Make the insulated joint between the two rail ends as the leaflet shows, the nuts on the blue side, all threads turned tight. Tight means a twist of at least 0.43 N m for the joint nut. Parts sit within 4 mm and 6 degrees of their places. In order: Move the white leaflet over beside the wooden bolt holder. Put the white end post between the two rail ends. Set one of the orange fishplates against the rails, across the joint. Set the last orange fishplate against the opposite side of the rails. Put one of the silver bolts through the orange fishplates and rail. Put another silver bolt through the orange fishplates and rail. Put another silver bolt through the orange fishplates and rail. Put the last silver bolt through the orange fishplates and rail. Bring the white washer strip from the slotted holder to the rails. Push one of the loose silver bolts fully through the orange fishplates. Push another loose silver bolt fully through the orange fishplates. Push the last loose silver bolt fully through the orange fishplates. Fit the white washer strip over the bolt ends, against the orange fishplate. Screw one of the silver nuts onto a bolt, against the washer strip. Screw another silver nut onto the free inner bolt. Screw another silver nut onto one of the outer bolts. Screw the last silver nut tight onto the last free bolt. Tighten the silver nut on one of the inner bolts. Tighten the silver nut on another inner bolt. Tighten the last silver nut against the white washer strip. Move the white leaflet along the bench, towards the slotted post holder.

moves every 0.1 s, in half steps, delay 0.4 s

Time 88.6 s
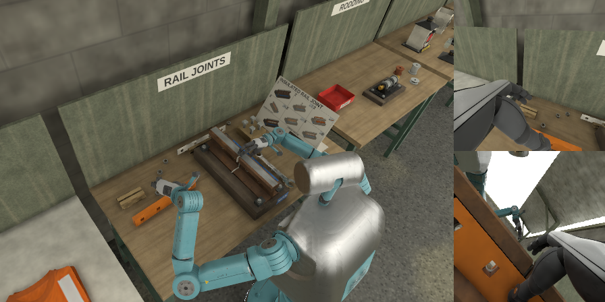C547 R543792513426552457463416461084t515497625i524596625m506596625e647797512 L467756441511571570599500484083t515503625i524405626m506404625e488780358

Rt497504501
Rt496504501
hold
R496502498t496505501 L498502501t500498500i500501499m500503500
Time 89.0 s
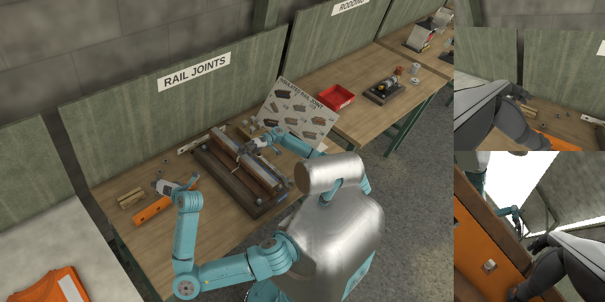C547 R542793514427553457462416461084t517497624i524596625m506596625e645797513 L467756441511571570599500484083t515503625i524405626m506404625e488780358

R509492511 L494512508497502505500t500492500i500506499m500508500
R525478524e517486512 L489522515492506512500t500489500i500510500m500512500
R535454533t499502500e525474518 L487534521487508516500t500489500i500512500m500512500
R542434535497502500500t501498499 L488540526484510521500t500489500i500513500m501512500
R545416536489510496500t502497499e536478512 L486546530482512525500t500490500i500511500m501511500
R546406537481520492500 L486548530480514526500t500491500i500505500m500505500
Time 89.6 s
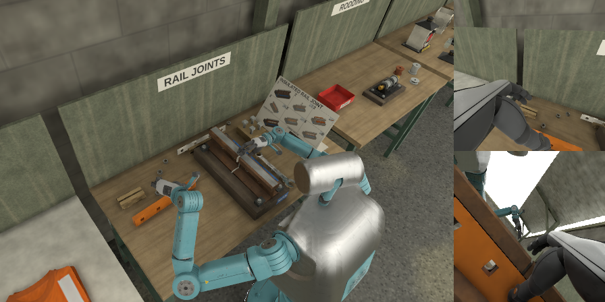C547 R543792515427552457463416461082t514499625i524596625m506596625e646797513 L466757442511572569599501484078t515500625i524407625m506407625e488780358

R548400536473530489500 L489548530478514526500t500498500i500504500m500504500
R551398533467538485500 L491548530478514526500t500497500
R549400532459546482500 L494546528478514526500i499503500m500502500
R545404530456548481500e604408500 L496546527478514526500t500490498i499506499m500506499
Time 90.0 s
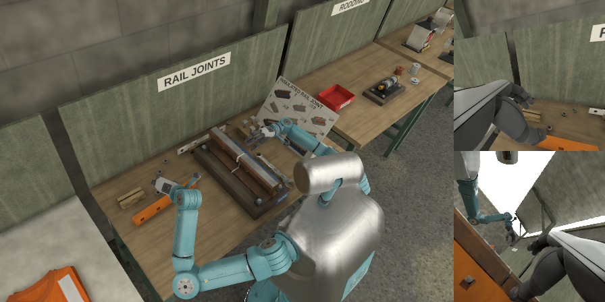C547 R551779522426552457461415465081t514499624i524596625m506596625e652791516 L463766447504580560596513476050t515487625i524422625m507422625e488782359

R542418525459546482500 L499540524479512522500t500498500i500501500m500501500
R536432522463542484500 L499536521481512521500t500501500i500498500m500499500
R532440520466538487500 L498532520482512520500
R531444519467534488500 L498530517484510518500t500502500i500498500
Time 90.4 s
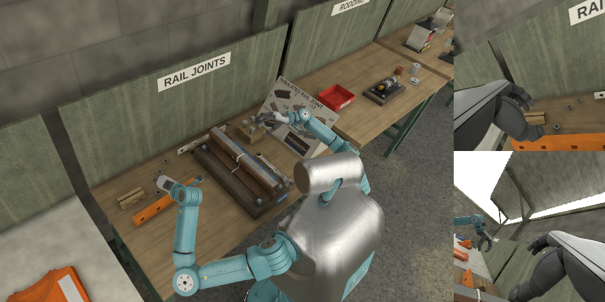C547 R562758529421551466446416498083t515498624i524596625m506596625e670781518 L461776453493589546589526463041t515482625i524426625m507425625e489783361

R531448519467534488500 L500530516486508517500
R531448519466536487500 L501532517486510517500
R536442525462542485500 L501540520480512519500
R541436531456550481500 L502546522477514522500
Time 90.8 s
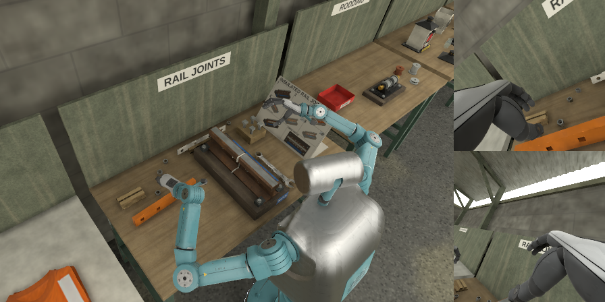C547 R569742535418553478442427538083t515498624i524596625m506596625e686760516 L460784457482592534580534450039t515480624i524426625m507426625e489785364

R544434534455554480500 L502552522478514523500
R545436533455554480500 L501554520479514522500
R544442531452552480500 L498550517484510518500
R541448528455548480500e445442514 L497542513489508512500
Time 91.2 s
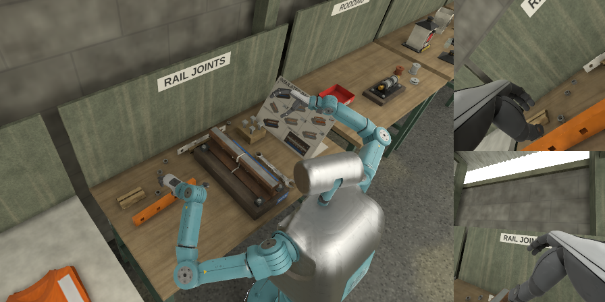C547 R577731539419557486450446568083t515498624i524596625m506596625e690752513 L460792460471593524571537440040t515481624i524426625m507426625e489786367

R533460522465540482500 L496532508494504505500
R521472513474528488500 L497522503497502503500
R511488507486514493500 L498512501
hold
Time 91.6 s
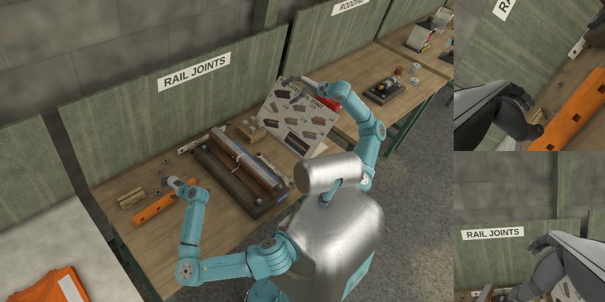C547 R587718546424565496478480595083t515498624i524596625m506596625e681743517 L459802464458590514559538428040t515481624i524426625m507426625e491789369

hold
hold
hold
hold
